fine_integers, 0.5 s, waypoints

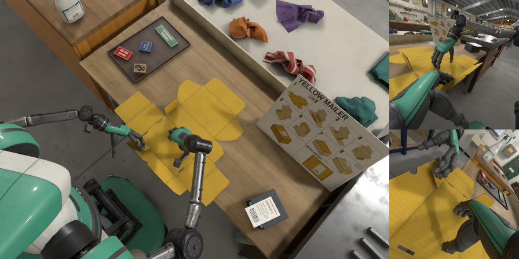R 480 -25 19, 1 -5 -100, -1 100 -5, 80, tips 15 -1 124, 21 95 125, 4 94 125, -12 95 122, -28 96 107. L 306 94 51, -30 -65 -70, -87 49 -8, 96, tips 15 12 123, 21 -106 124, 4 -107 124, -12 -107 122, -28 -104 102. Base. Camera 243 -272 1183, 27 21 -94, 71 -70 5
47954,-2507,1929,-156,31353,-723,7985,1475,-57,12422,2083,9466,12506,413,9391,12501,-1244,9497,12165,-2808,9578,10655,30608,9358,5092,11830,-21158,6022,9600,1502,1212,12304,2142,-10591,12416,404,-10724,12450,-1248,-10692,12155,-2813,-10440,10220,0,0,0

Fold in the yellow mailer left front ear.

47777,-2655,523,-125,31500,-1430,8675,1481,-65,12419,2083,9533,12494,310,10757,12606,-1247,9483,12166,-2807,9578,10656,30454,9383,4892,11626,-21355,5949,9600,1502,1198,12309,2151,-10628,12440,417,-10600,12471,-1256,-10691,12154,-2816,-10437,10222,-3,14,3
